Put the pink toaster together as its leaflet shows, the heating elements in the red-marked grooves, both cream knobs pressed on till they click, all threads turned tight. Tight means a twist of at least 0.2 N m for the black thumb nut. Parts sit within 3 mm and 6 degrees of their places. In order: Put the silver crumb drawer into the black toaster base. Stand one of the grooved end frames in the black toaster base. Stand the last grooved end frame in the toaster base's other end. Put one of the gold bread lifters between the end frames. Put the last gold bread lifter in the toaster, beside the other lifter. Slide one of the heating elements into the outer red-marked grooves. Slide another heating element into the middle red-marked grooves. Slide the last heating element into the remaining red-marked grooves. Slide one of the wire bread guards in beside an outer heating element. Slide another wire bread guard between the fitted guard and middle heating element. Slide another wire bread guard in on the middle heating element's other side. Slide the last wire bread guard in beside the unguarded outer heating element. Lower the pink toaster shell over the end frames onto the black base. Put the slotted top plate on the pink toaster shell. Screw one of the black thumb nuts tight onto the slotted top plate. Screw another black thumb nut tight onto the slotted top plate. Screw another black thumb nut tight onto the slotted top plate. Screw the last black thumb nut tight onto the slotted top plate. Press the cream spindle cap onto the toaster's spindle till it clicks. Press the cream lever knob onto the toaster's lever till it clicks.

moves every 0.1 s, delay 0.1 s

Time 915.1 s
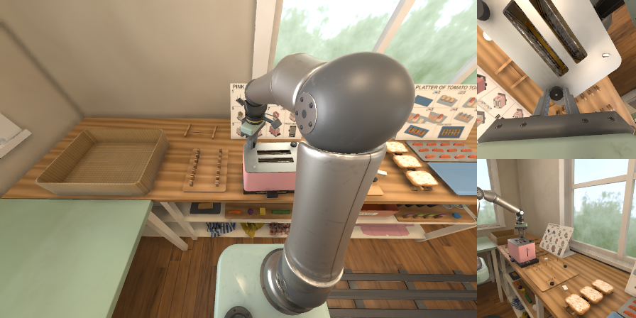C550 R510619365500600500444500417026e523523284

R500499499500527500500
R500499499500521500500
hold
hold
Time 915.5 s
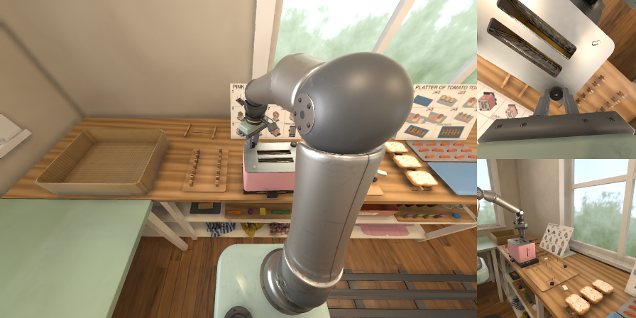C550 R510619365500600500424500435025e522522284

hold
R500500500500514500500
R500500500499526500500
R499500500499519500500
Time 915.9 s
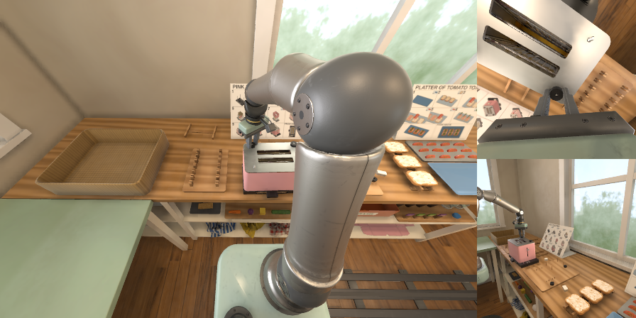C550 R510619365500600500413500450025e522523284

R499500499500509500500
R500500499
hold
R500500499500501500510
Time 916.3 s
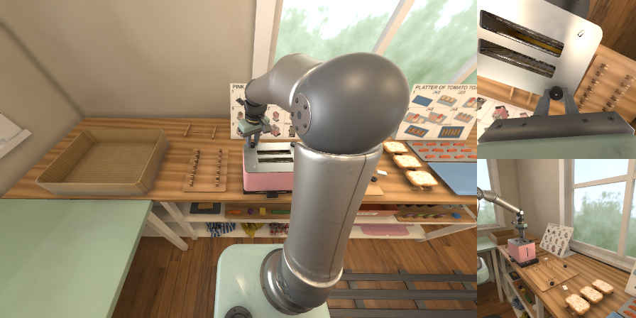C550 R510619365500600500410500456025e522523284

R500500499500501500509
hold
R500500500
R500499500
R500493500
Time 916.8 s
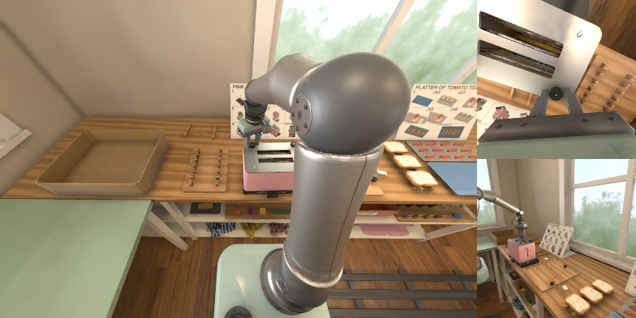C550 R510619365500600500410500457034e522522284

R500487500
R500485500
R500488500
R500493500
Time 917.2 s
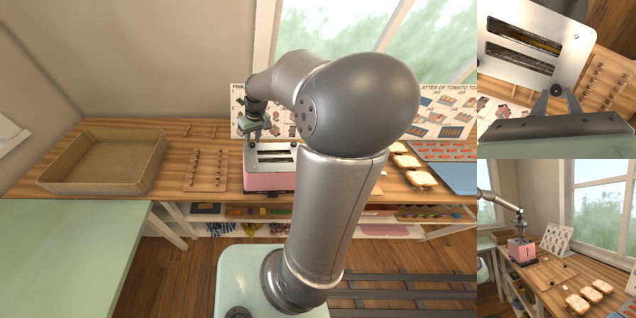C550 R510614365500600500410500457034e523522282

hold
hold
hold
B500497500
B500492500
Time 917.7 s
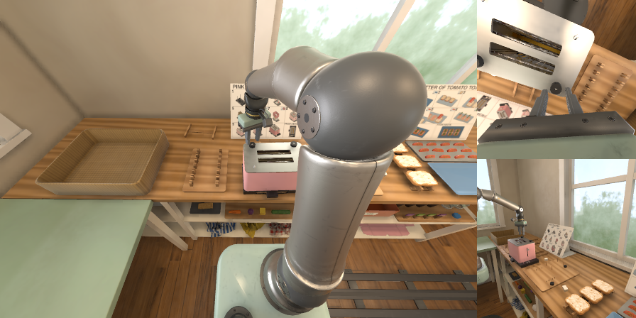C550 R510613365500600500410500457034e523522281

B500483500
B500474500
B499466500
B499459500
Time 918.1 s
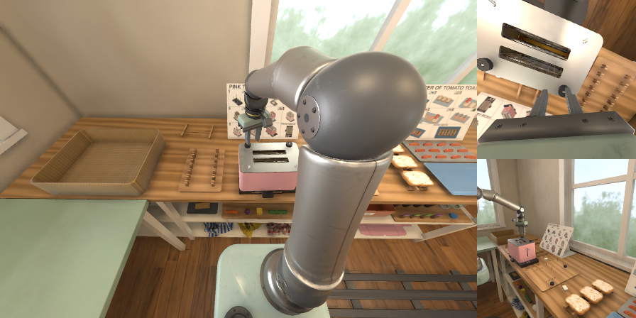C550 R510613365500600500410500457034e525522281

B500453500
B499447500
B499441501
B500437501
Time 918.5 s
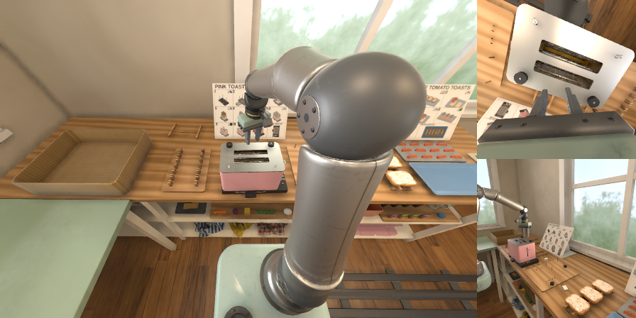C550 R510613365500600500410500457034e526522282

B499434500
B499432500
B499431500
B499432500
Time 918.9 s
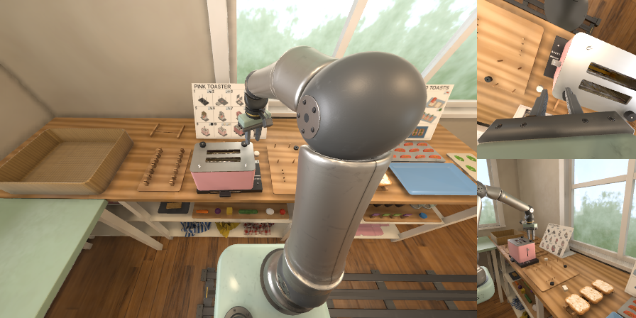C550 R510613365500600500410500457034e527522281

B499433501
B499436501
B499439500
B499443500
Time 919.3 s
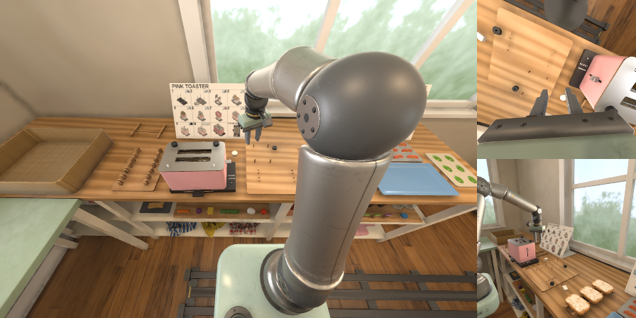C550 R510613365500600500410500457034e526522281

B499448500
B499455500
B500462500
B500470500
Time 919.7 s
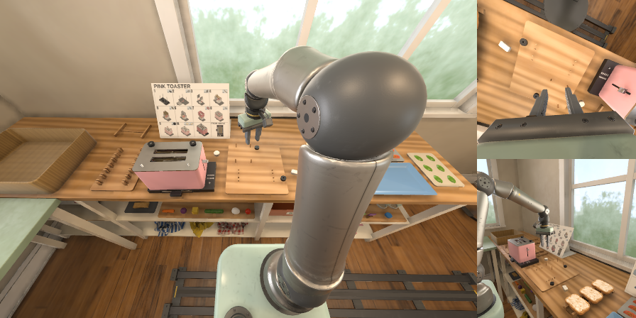C550 R510613365500600500410500457034e524522282

B499478500
B500487500
B500494500
hold
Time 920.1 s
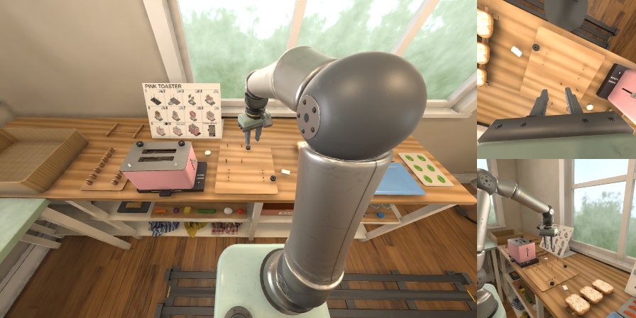C550 R510613365500600500410500457034e523522281

hold
hold
hold
hold
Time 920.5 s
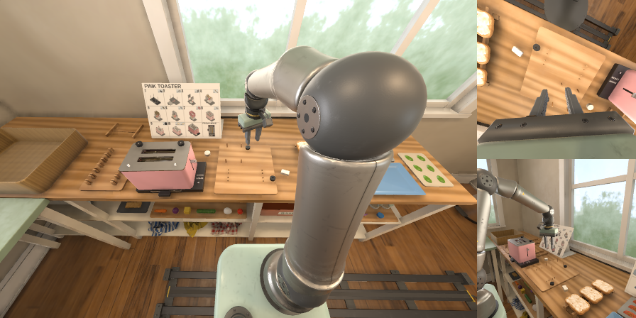C550 R510613365500600500410500457034e523522281

hold
R500502502500496500504
R500504504500490500500
R500507507500482500500
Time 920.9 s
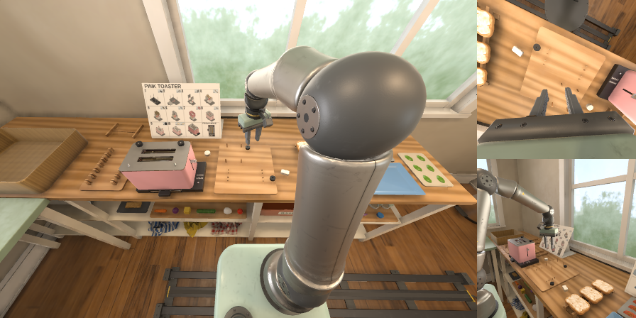C550 R510613366500600500412500452038e522522282

R499509509500475500500
R499511512500469500500
R500513514500466500500
R500513514500465500500
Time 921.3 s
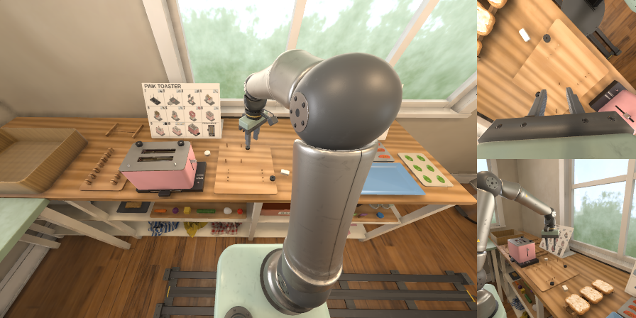C550 R510618370500600500438500421038e522524289

R499513513500465500500
R499513513500465500500
R500513514500465500500
R499513514500465500500
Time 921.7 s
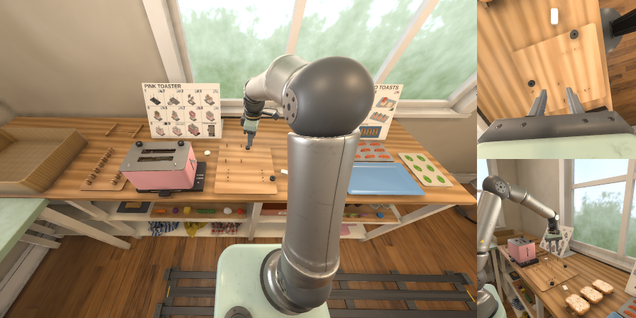C550 R510623376500600500487500401038e522527296

R499513514500464501500
R500513514500464501500
R500513514500465500500
R499513513500465500500
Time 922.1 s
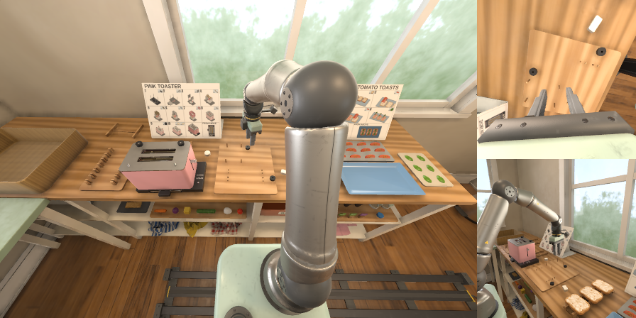C550 R510629382500600500541500409038e524531303

R499513514501465500500
R500513514501465500500
R499513514500465500500
R499513513500465500500
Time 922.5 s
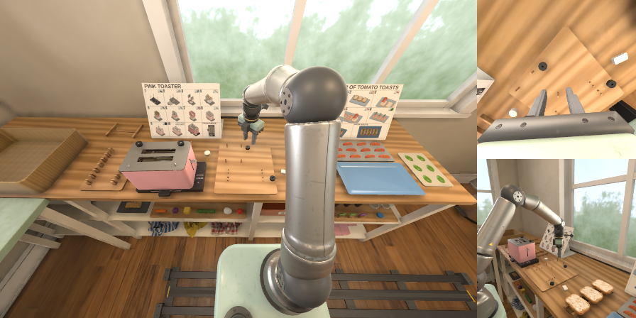C550 R510635389500600500582500443038e526536311

R500513513500465500500
R500513513500465500500
R499513514500465500500
R499513514500466500500
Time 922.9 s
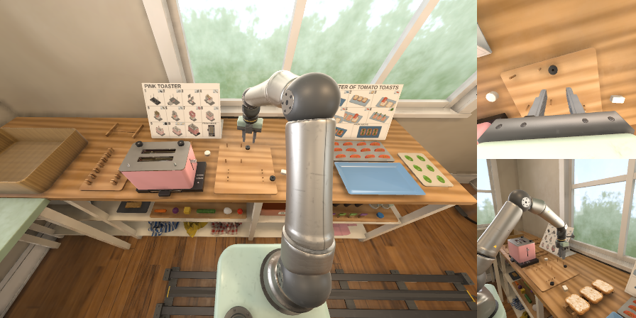C550 R509641394500600500600500493038e530541317

R500512513500468500500
R500510510500473500500
R500508508500478500500
R499505506500485500500e508507506
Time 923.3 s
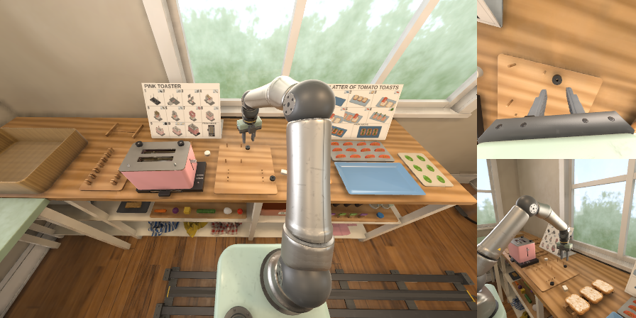C550 R509646400500600500593500538038e532547323

R500503503500492501500e506504504
R501501501501497500500
R499501500501499500500
R499500500
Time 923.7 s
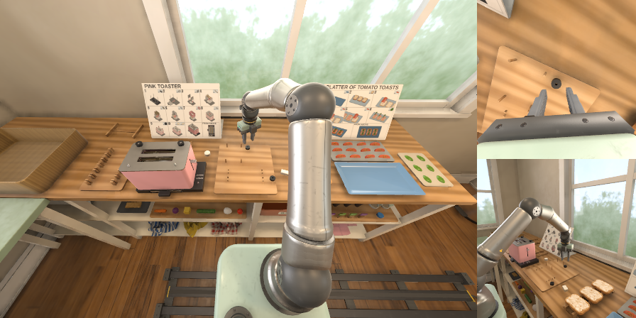C550 R509647401500600500588500548038e534548324

hold
hold
hold
R499500500
hold
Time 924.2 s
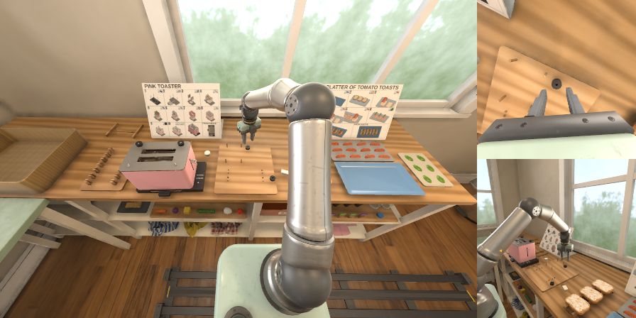C550 R509647401500600500588500548038e534548324

hold
hold
R500507500
R500515500
R501523500499500500500
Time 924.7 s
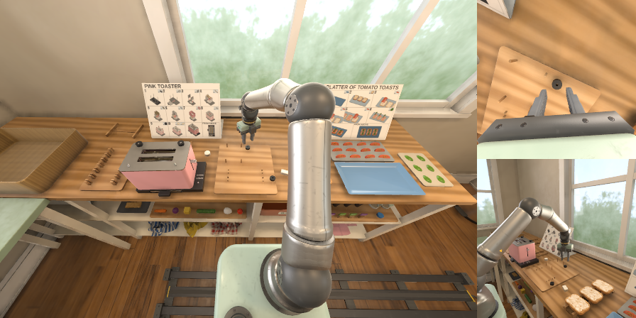C550 R509649401500600500588500548038e534549325

R501527500
R501523500
R500515500
R500508500
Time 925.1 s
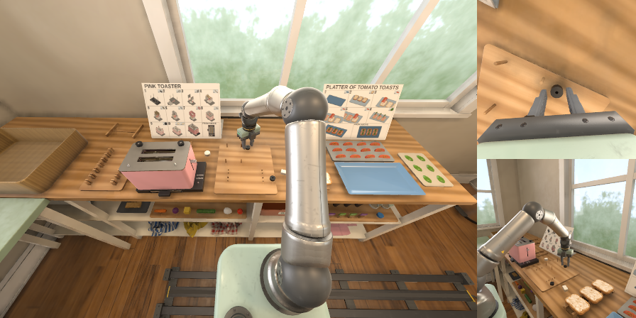C550 R509659401500600499588500548038e533553328

R500504500
hold
hold
R500501500500500500481
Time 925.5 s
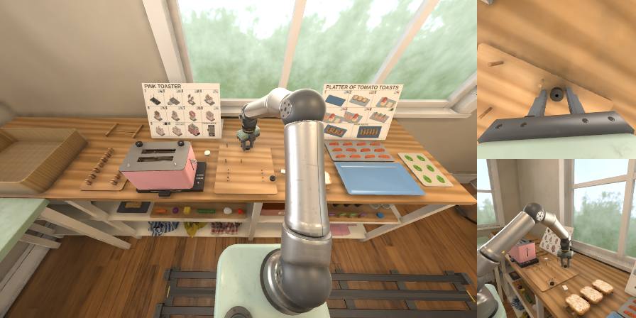C550 R509661401500600499588500548038e533553329

hold
hold
hold
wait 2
R500494500500500500490
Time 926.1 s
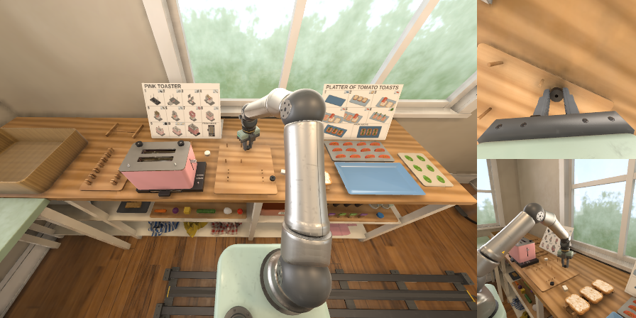C550 R509661401500600499588500548025e533553329

R499486500500499500500
R495478496500493500500
R490474492500486500500
R483475485500478500500
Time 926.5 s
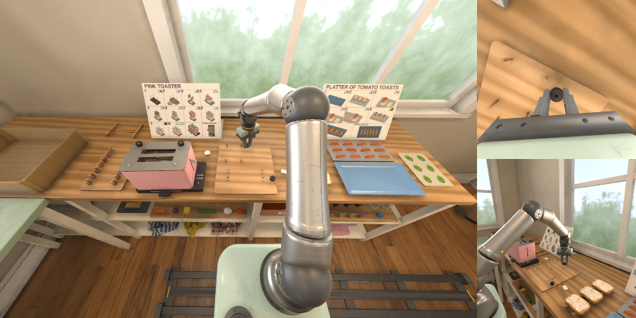C550 R507652399500600500582500557025e533549325

R477479481500470500500
R474482478500466500500
R473482478500465500500
R473481478499465500500
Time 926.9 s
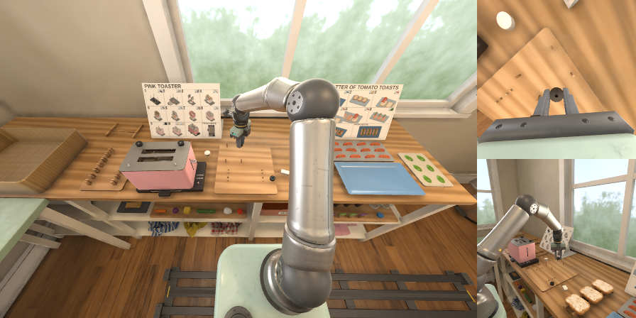C550 R496643390500600500545500589025e533543319

R473481478499466500500
R473482478500466500500e502492491
R473482478500465500500
R474481478499465501500
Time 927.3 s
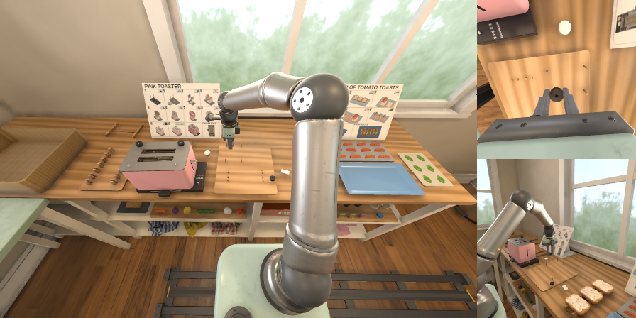C550 R484635381501600500493500600025e533539315

R473481478499465501500
R474481478500466500500
R473482478500466500500
R473482478500465500500
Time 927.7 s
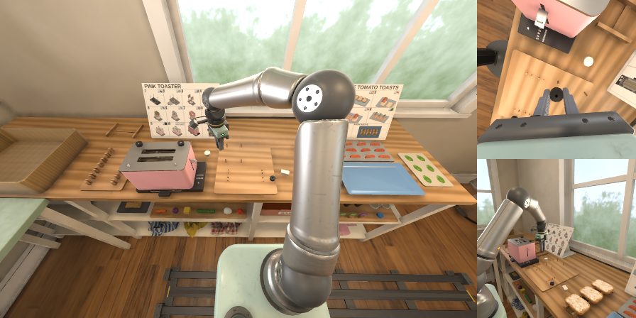C550 R472627371500600500443500582025e532536311

R473482478500465500500
R473481477500466500500
R473481478499466500500
R473481478499465501500
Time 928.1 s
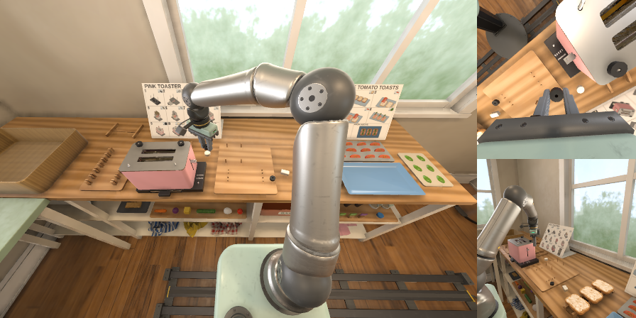C550 R460618361501600500409501541025e530535310

R473482478500465501500
R473482478500465500500
R473482478500465500500
R474482478499466500500e492506507
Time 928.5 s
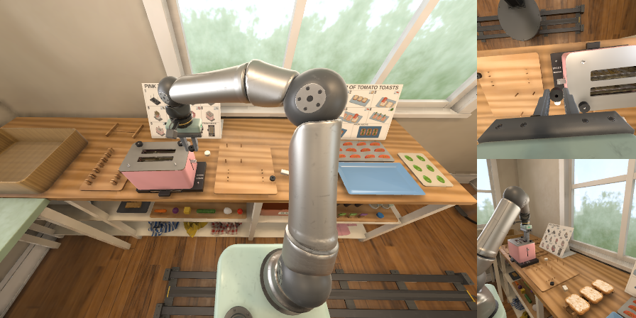C550 R447610351500600500401500488025e527536311

R474484478500467500500e491508509
R476491481500469500500e489508508
R479500483500473500500
R485511488499481501500
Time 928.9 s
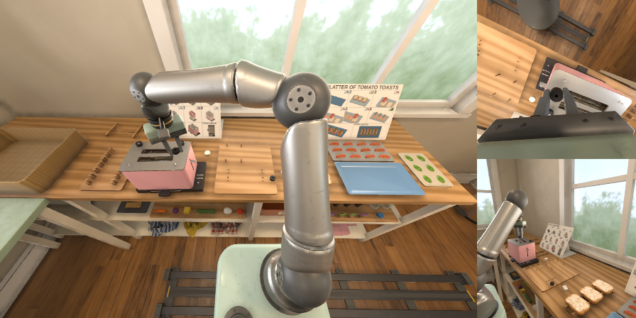C550 R437606343500600500417500444025e522539314

R492519493499489500500
R496518497500495500500
R498513498
hold
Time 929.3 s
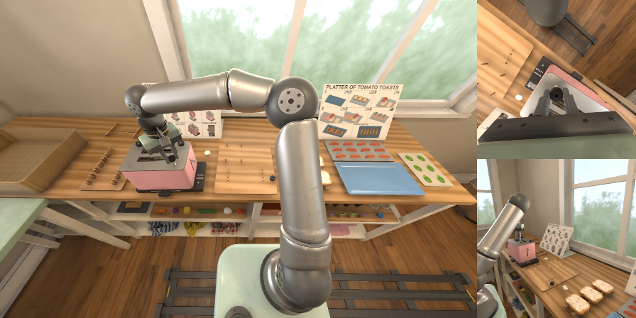C550 R434613341500600500423500436025e520542317

R501502501
hold
R500500500
R500500500
R500503499
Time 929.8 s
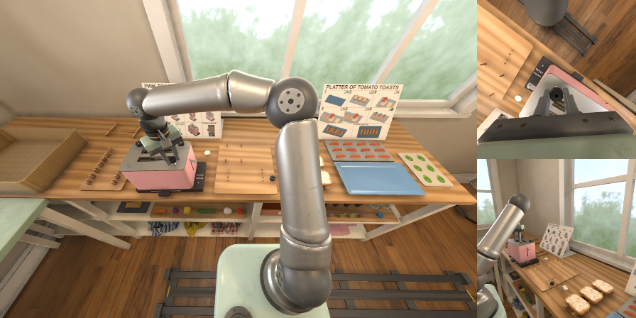C550 R434614341500600500423500436025e521542317

R501507499501499500500
R500508499
R500508500
R500508500
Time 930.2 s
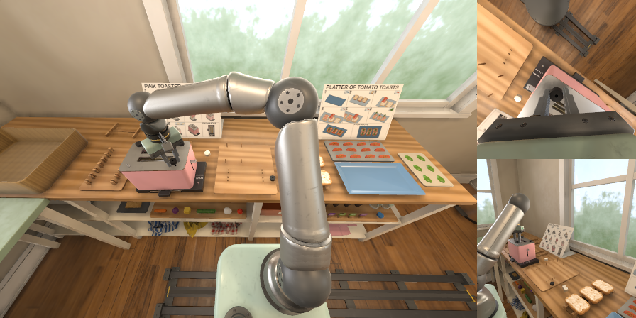C550 R435616341500600501424501435025e520542318

R500508500
R500504500
hold
hold
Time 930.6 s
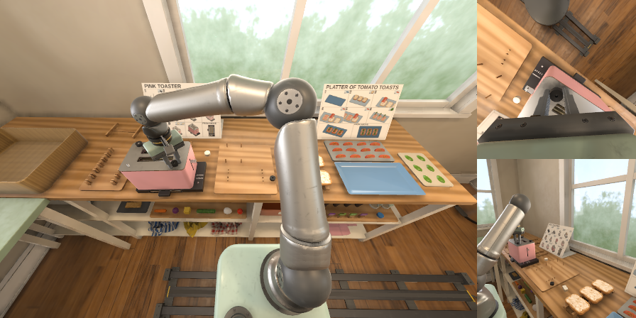C550 R435619341500600500424501435025e520543318

R499501500500512500500
R499501500500526500500
R499501500500539501500
R499501500500549501500
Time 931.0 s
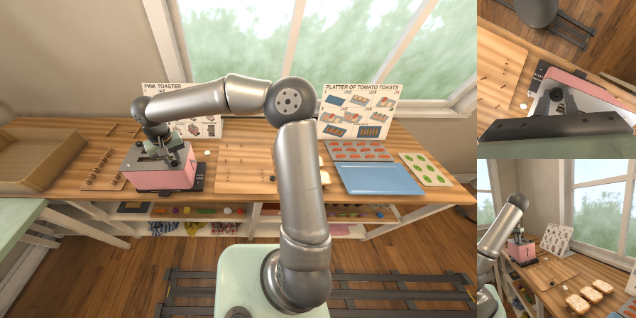C550 R435619341500600500406500466025e519540315

R499501500500553500500
R499501500500554500500
R499501500500555500500
R499501500500555500500
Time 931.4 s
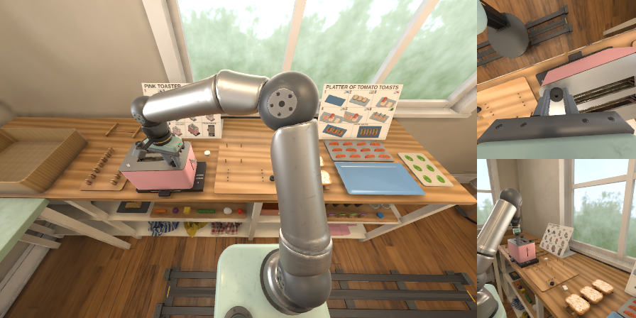C550 R435619341500600500411500546025e515535307

R499500500500555500500e493493488
R500500500500554500500
R500500500501554500500
R500500500500555500500
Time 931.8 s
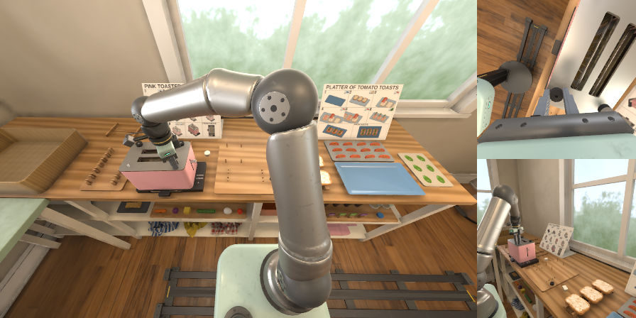C550 R435619341500600500475500597024e511532302

R500500500500555500500
R500500500500554500500
R500500500500554500500
R500500500500554499500
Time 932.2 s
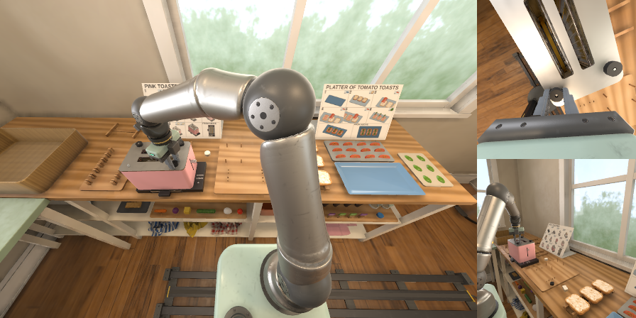C550 R435619341500600500555500584024e508531296

R500500499500555500500
R500500499500554500500
R500500499500554500500
R500500499500555500500
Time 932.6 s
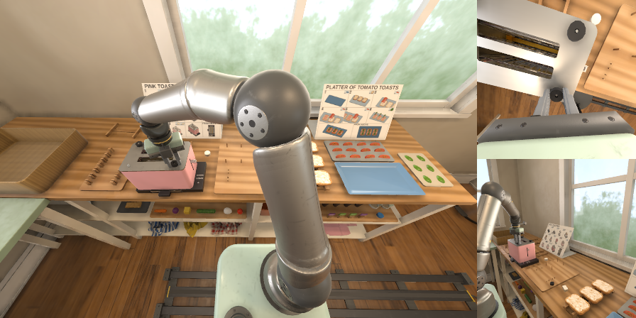C550 R435619341500600500599500516024e505529292

R499500499500555500500
R499500499500554500500
R499500499500554500500
R499500499500554500500
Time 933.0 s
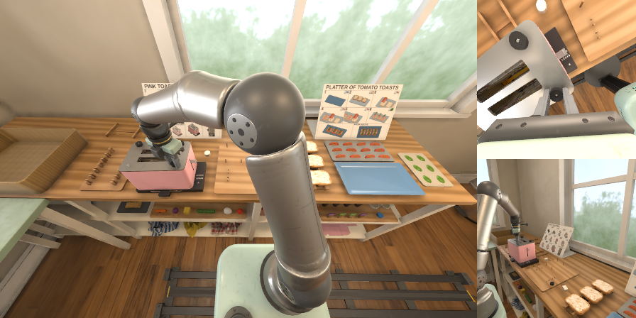C550 R435619341500600500578500437024e502529289

R499500499500554500500
R499500499500555500500
R499500500500555500500e497500496
R499500500500552500500
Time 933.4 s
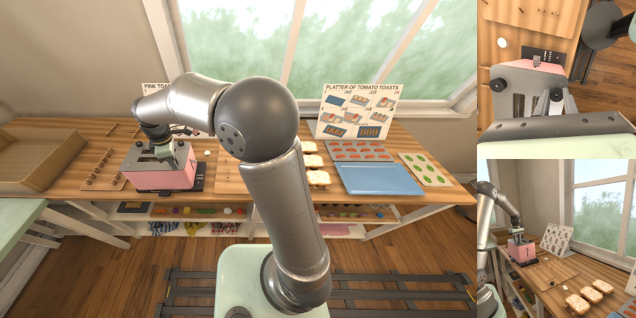C550 R435619341500600500506500400024e500529286

R499500500500543500500
R499500500500531500500
R499500500500517500500
hold
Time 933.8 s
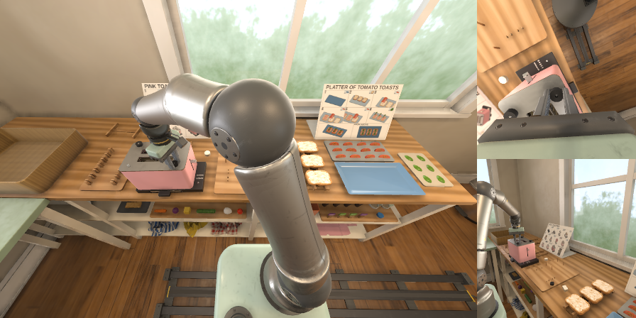C550 R435619341500600500458500409024e498529285

hold
R499500500500487500510
R499500500500473500509
R499500500500459500500
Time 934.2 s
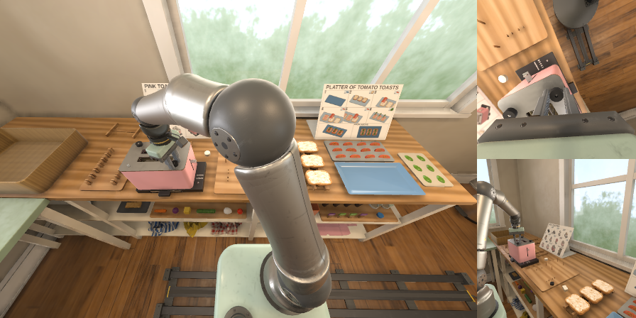C550 R435619341500600500476500403033e499529285

R500500500500450500500
R500500500500446500500
R500500500500445500500
R501500500500446500500
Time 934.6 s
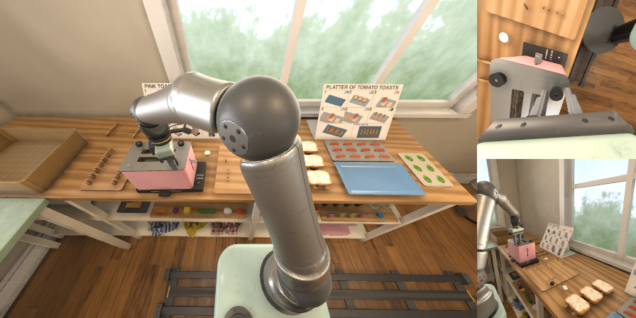C550 R434619341500600500553500415033e501529288

R501500500500446500500
R500500500500445500500
R500500500500445500500
R500500500500446500500
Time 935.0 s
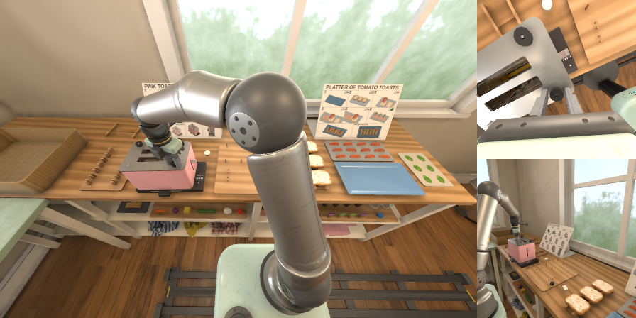C550 R435619341500600501598500482033e504529291

R500500500499446500500
R500500501500445500500
R500500500500446500500
R500500499500446499500e508504512
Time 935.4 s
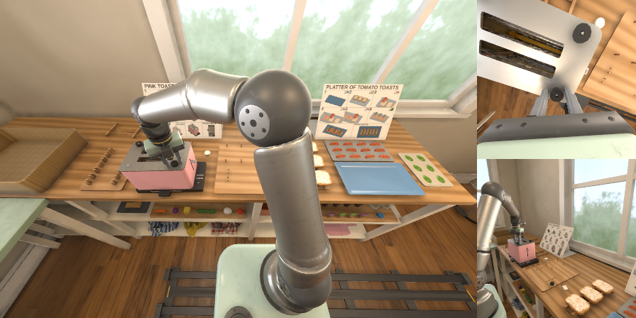C550 R435619341500600500579500561033e506530294

R500500500500446500500
R500500501500446500500
R500500500500445500500
R500501500500445500500
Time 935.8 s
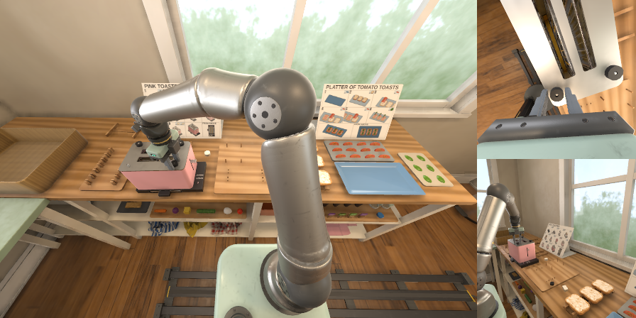C550 R435619341500600500508500600033e510532299

R500500500500446500500
R499500500500446499500
R500500500500446500500
R500500500500445500500
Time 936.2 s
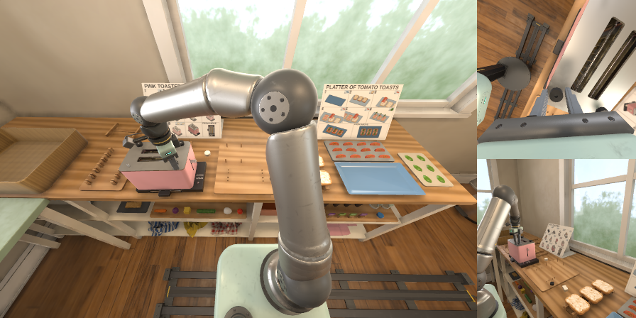C550 R435619341500600500432500573033e513534305

R501500500500445500500
R500501500500446500500e510511518
R500500500500448500500
R500500500500456500500
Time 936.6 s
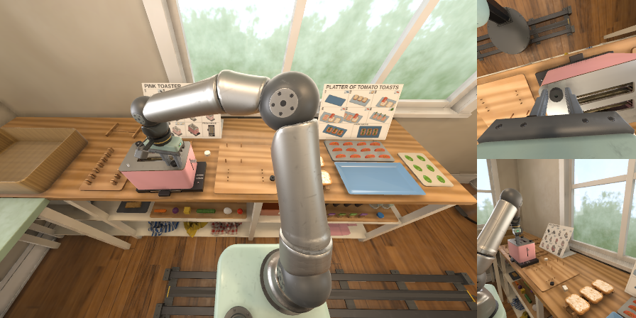C550 R435619341500600500400500500033e517538312

R500500500500468500500
R500500500500483500500
R500500500500494500500
hold
